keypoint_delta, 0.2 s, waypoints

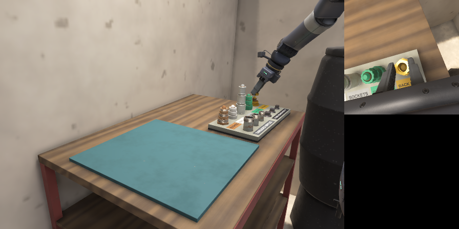R 373 258 1081, -39 87 31, 63 0 78, 27. Base. Camera 1168, 0 32 95, 100 0 0

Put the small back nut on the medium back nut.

R500512500517499520483499479 B500500500
